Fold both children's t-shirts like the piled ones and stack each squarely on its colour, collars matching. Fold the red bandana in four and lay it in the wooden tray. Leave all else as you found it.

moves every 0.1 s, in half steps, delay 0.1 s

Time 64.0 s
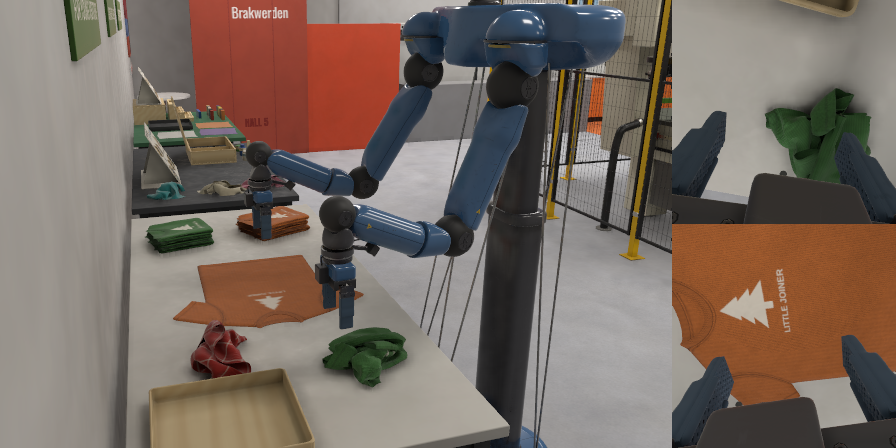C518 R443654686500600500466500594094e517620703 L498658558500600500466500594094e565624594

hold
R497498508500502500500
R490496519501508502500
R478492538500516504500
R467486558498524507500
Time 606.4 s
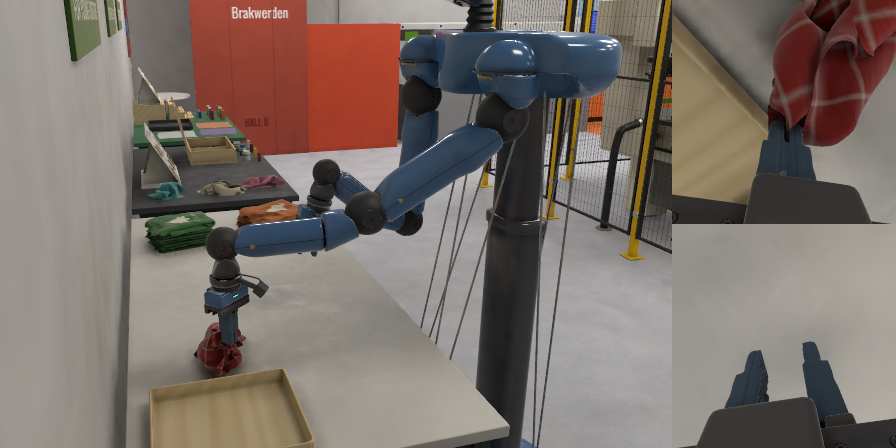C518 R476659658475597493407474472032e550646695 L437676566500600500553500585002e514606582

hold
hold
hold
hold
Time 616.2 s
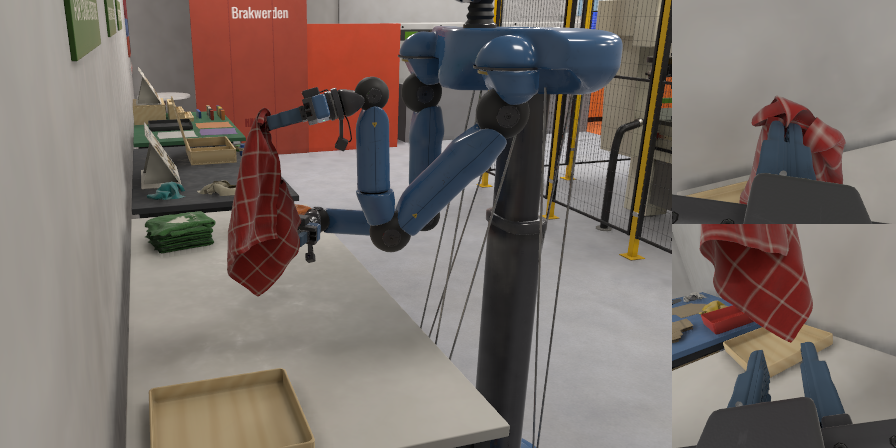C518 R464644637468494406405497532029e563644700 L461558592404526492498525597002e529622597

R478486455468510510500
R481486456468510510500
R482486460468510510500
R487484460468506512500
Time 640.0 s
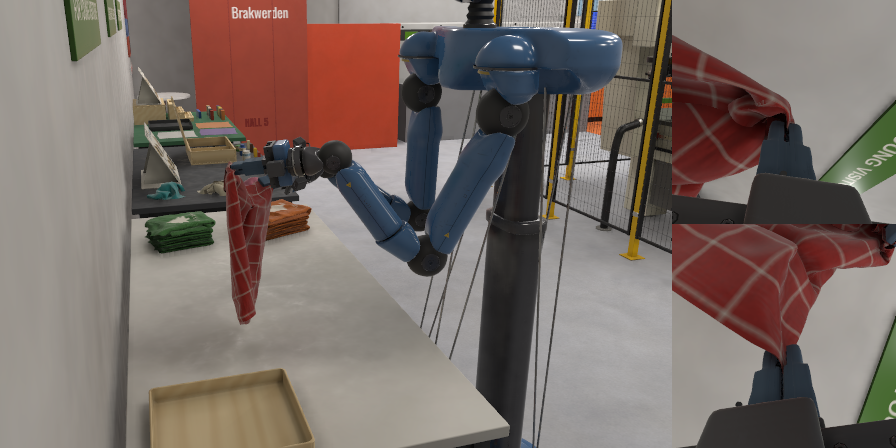C518 R447608653425508435531417454006e559644700 L439584597402514514484402489002e550635593

R498488518523512510500 L490518508529498491500
R499488520523514510500 L490518508528500489500
R499488520524514508500 L490516508528500489500
R499488520524512508500 L490516508528500489500
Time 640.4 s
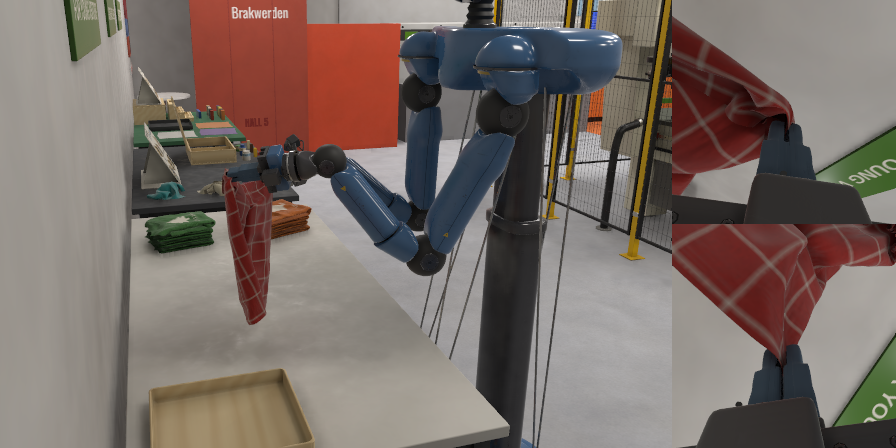C518 R447605657418513444532430436006e559644700 L437588598403518517478408468002e549635593

R496488519524512508500 L491518510529500487500
R498488518524514506500 L491518510529498487500
R498490518522514507500 L489516511527498487500
R498490518521512505500 L491514510527498487500
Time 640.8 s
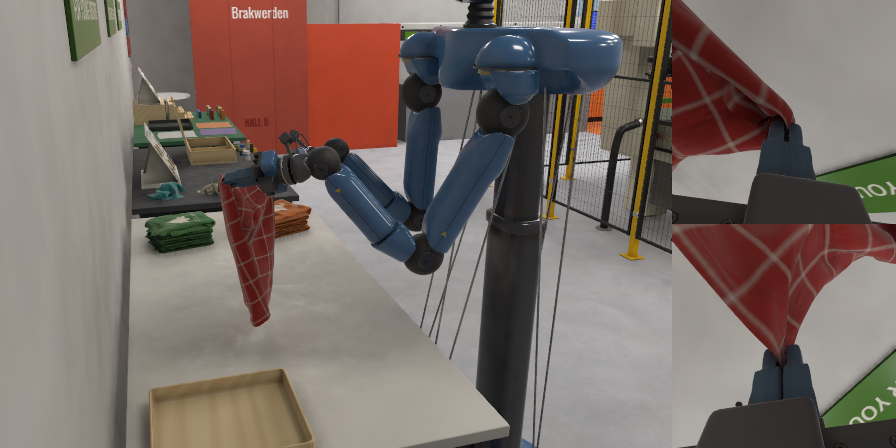C518 R446603661412518456528445422006e557644699 L434592600405523521470420449002e548634593

R496490519520514503500 L491514510527498485500
R498490516520514503500 L492516512527498485500
R498492516520514503500 L492514512527498485500
R496492519520514503500 L491512510528498485500
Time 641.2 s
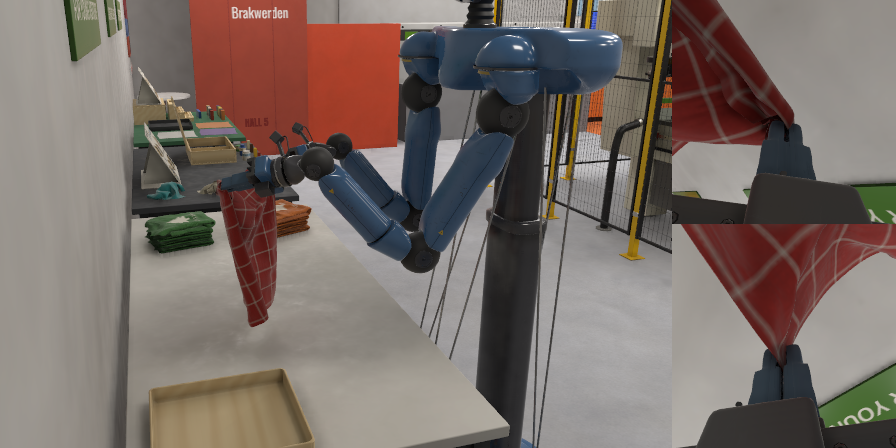C518 R445601665408521468521459411006e555644699 L432596603407528525463435433002e546633593

R496494519520514501500 L491512510527498485500
R498494516519516499500 L493512509526498484500
R496496517519516499500 L494508511526498484500
R496500517518516497500 L493504509526496484500
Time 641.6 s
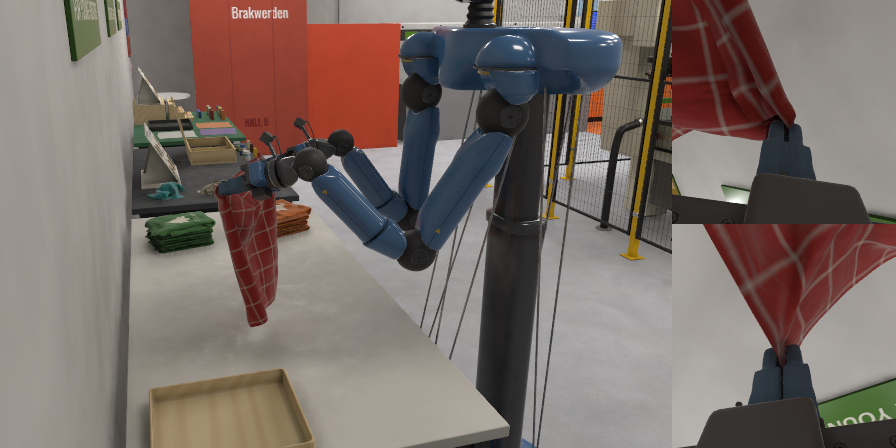C518 R445599669405524482511473404006e552644697 L430599605410533529458455421002e543632593

R496504517518516495500 L494502511524496484500
R495502519516518496500 L494504511524496484500
R495502519516518496500 L493502509524496484500
R495502515516516496500 L494502507520496486500
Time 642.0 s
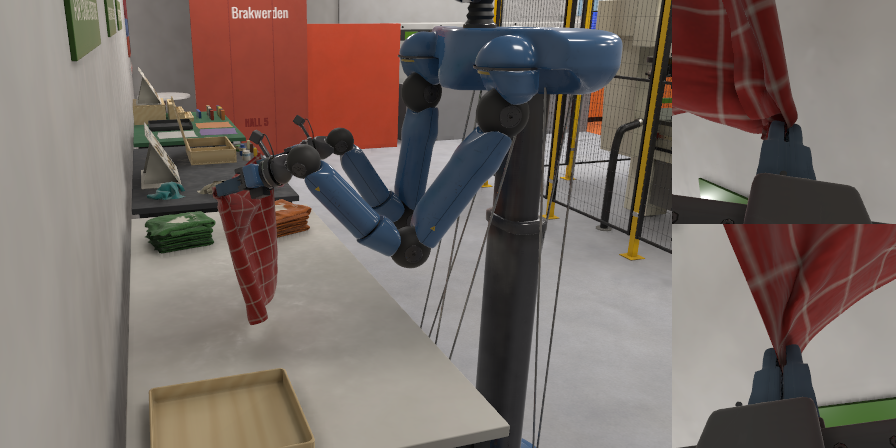C518 R444600673404528498498486401006e548644695 L428600607414537534456477413002e540630592

R497504514514514497500 L496502506516496487500
R498502511509512496500 L498502505515498490500
R500500511507510497500 L498500505513498491500
R499500509506508498500 L497500503510498492500
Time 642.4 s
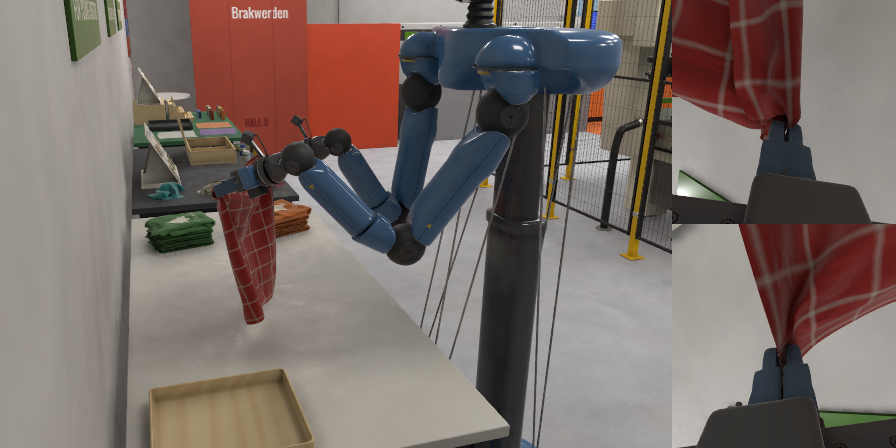C518 R443600676405530511487496401006e545643693 L427600609417541537457493410002e537628592

R500502506504506499500 L498500501507498495500
R499500503504504499500
L500498500502500499500
hold
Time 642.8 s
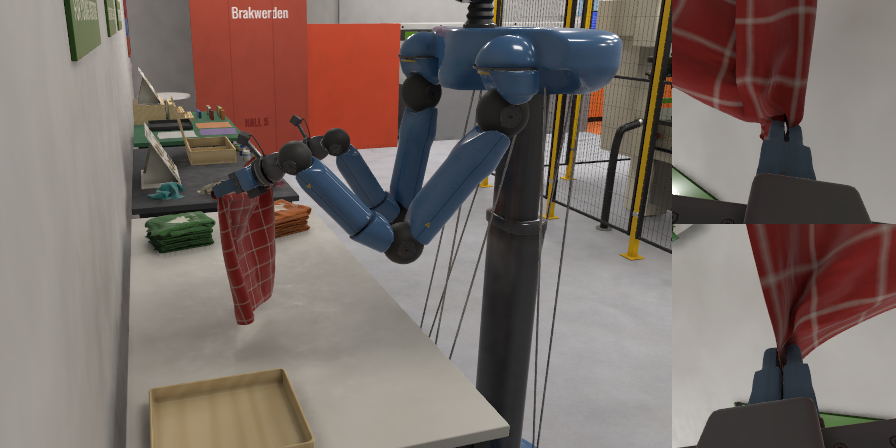C518 R442601677406531516483500402006e544643692 L427601609418542538458500409002e536627592

hold
R501500502
hold
hold
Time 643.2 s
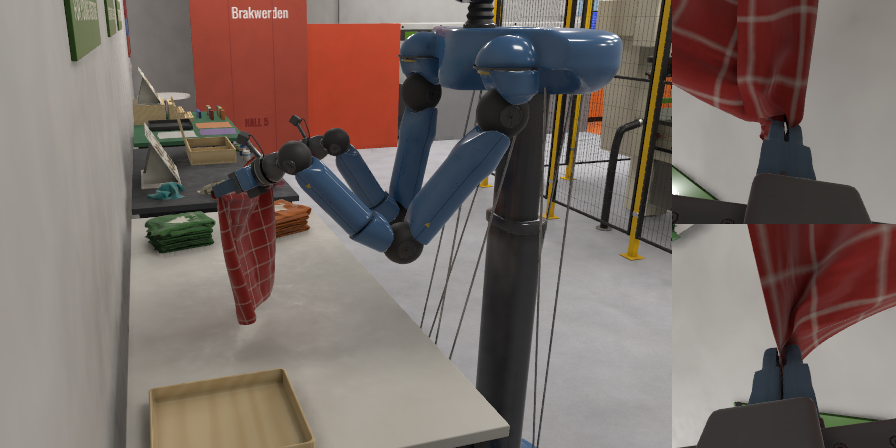C518 R442601677406531517483500402006e544643692 L427600609418542538458501409002e536627592

hold
hold
hold
hold
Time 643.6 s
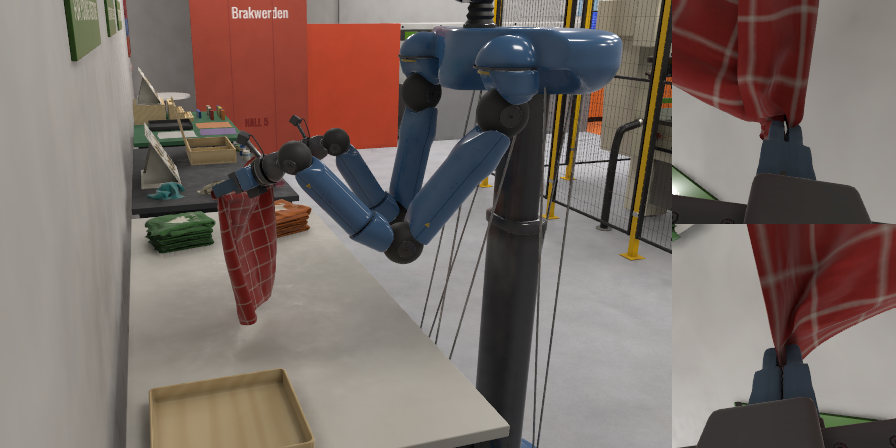C518 R442601677406531517483500402006e544643692 L427600609418542538458500409002e536627592

hold
hold
hold
hold
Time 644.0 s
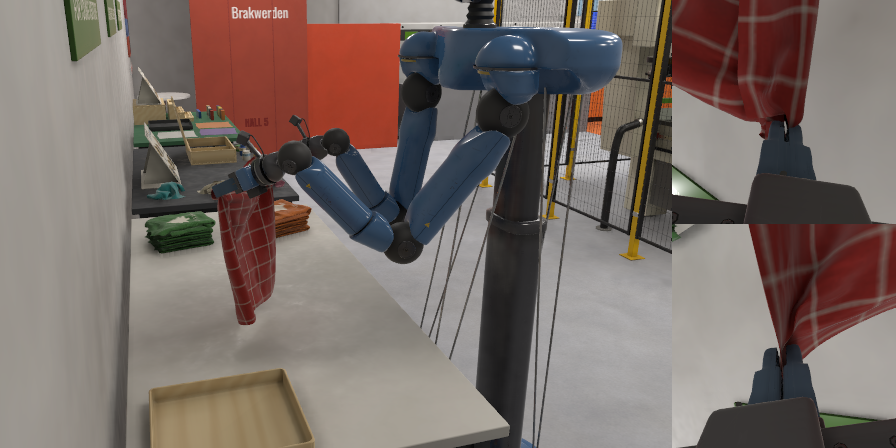C518 R442601677406531517483500402006e544643692 L427600609418542538458500409002e536627592

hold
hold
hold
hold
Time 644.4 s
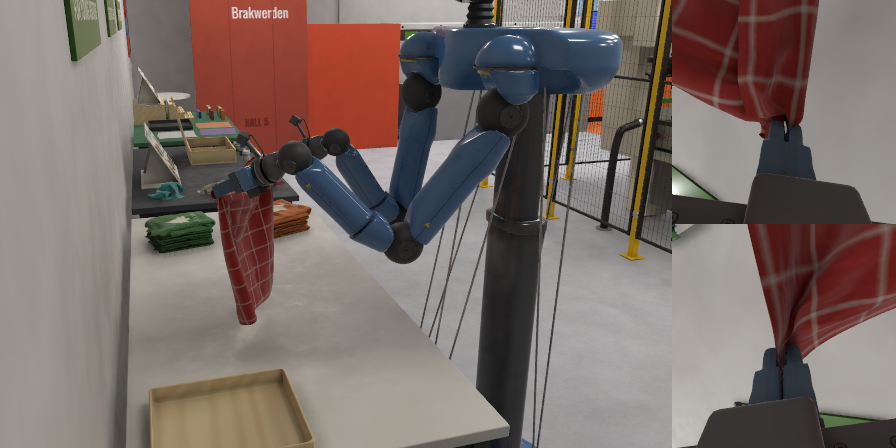C518 R442601677406531517483500402006e544643692 L427600609418542538458500409002e536627592

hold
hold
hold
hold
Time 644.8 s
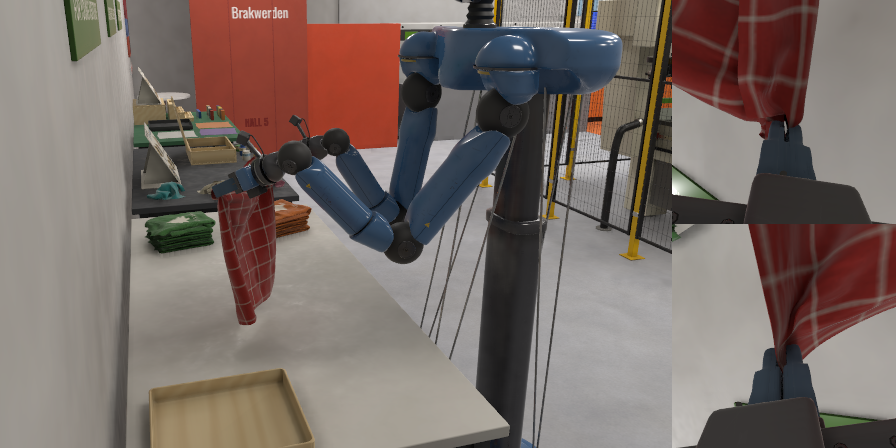C518 R442601677406531517483500402006e544643692 L427600609418542538458500409002e536627592

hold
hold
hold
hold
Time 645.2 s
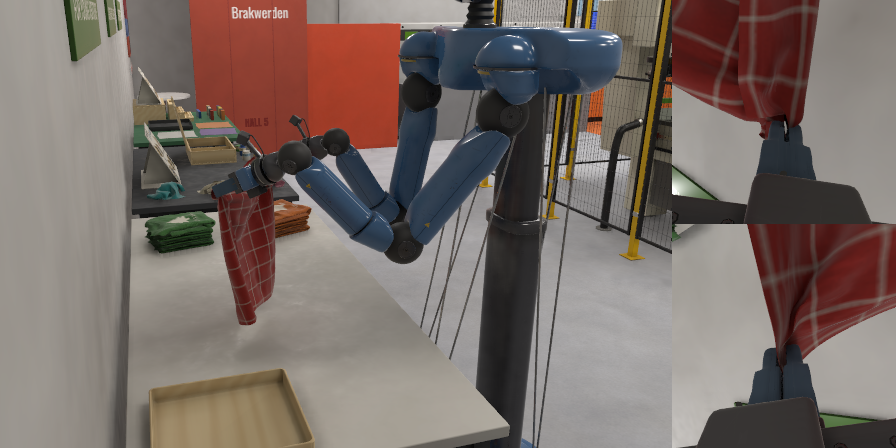C518 R442601677406531517483500402006e544643692 L427600609418542538458500409002e536627592

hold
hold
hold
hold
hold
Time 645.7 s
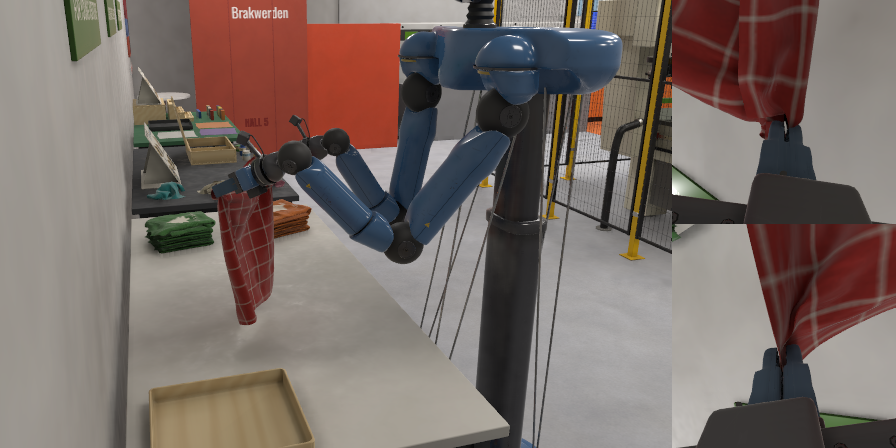C518 R442601677406531517483500402006e544643692 L427600609418542538458500409002e536627592

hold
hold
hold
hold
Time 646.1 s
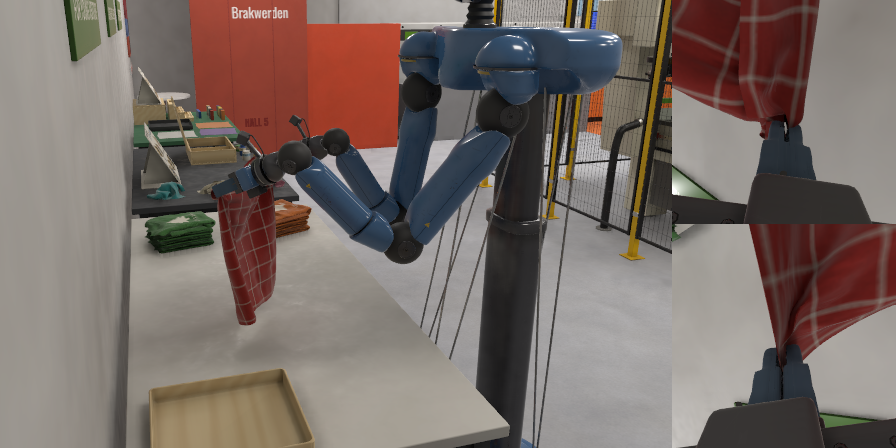C518 R442601677406531517483500402006e544643692 L427600609418542538458500409002e536627592

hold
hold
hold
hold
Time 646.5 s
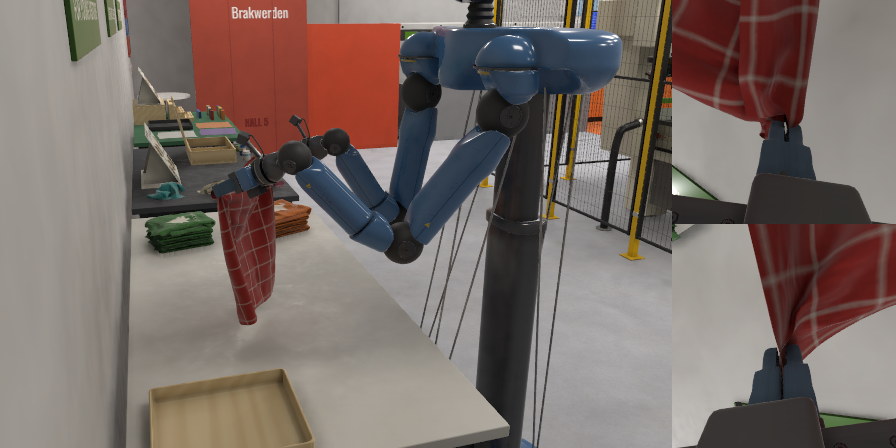C518 R442601677406531517483500402006e544643692 L427600609418542538458500409002e536627592

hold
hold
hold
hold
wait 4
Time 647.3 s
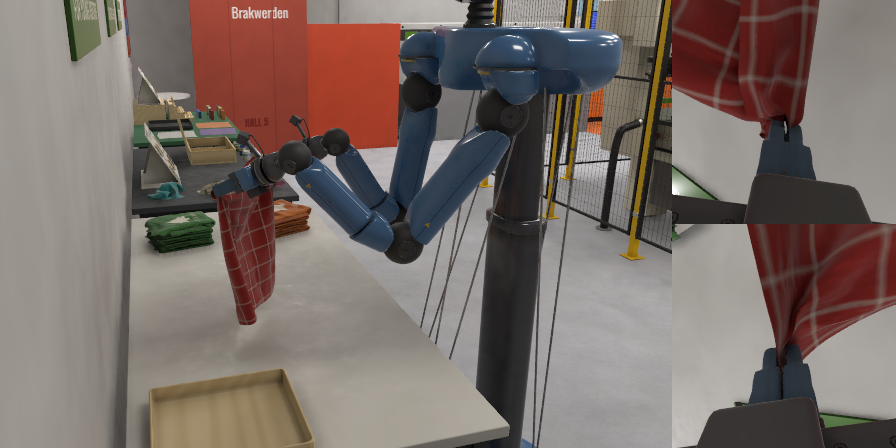C518 R442601677406531517483500402006e544643692 L427600609418542538458500409002e536627592

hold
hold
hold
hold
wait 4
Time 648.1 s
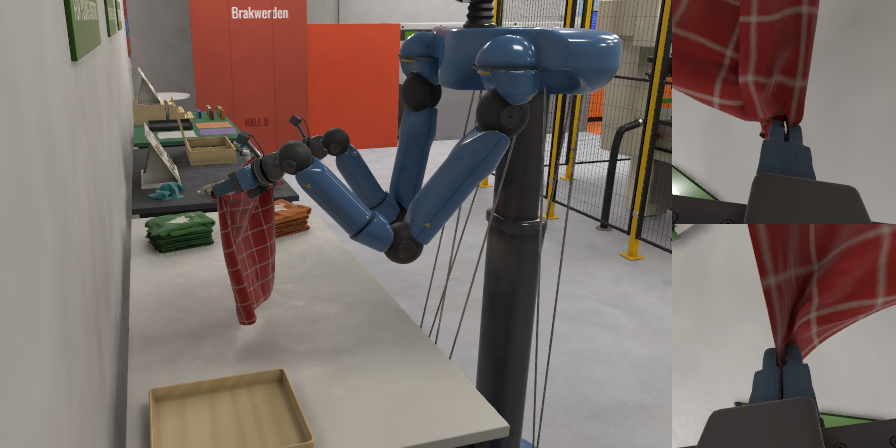C518 R442601677406531517483500402006e544643692 L427600609418542538458500409002e536627592

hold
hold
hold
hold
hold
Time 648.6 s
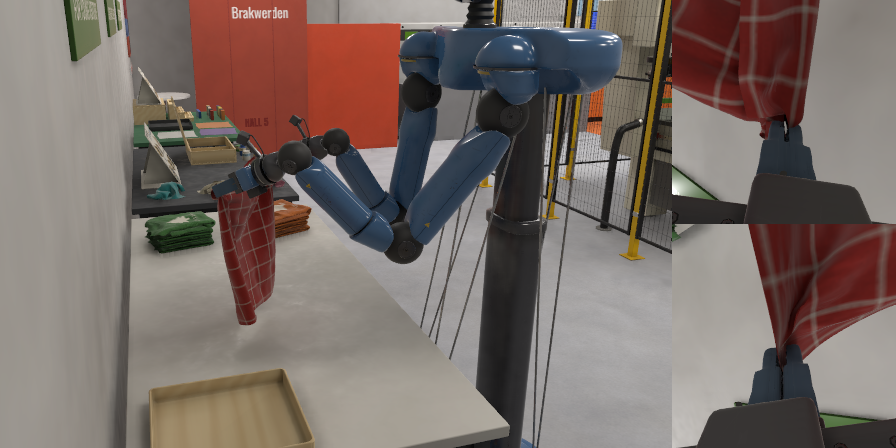C518 R442601677406531517483500402006e544643692 L427600609418542538458500409002e536627592

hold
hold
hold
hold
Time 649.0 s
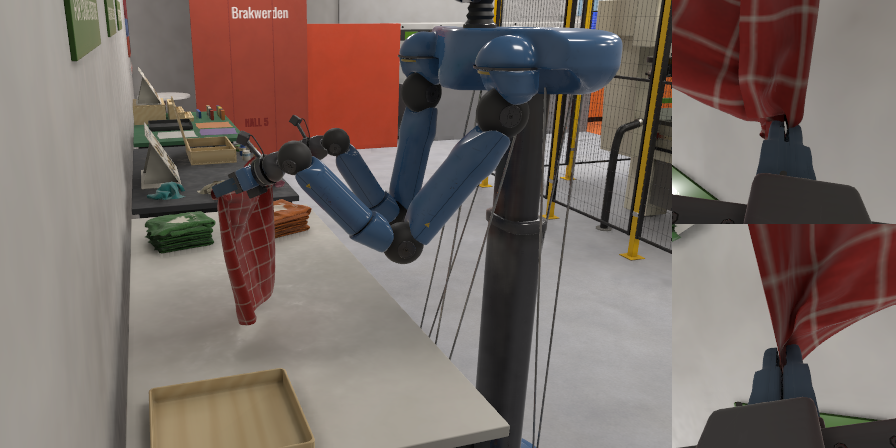C518 R442601677406531517483500402006e544643692 L427600609418542538458500409002e536627592

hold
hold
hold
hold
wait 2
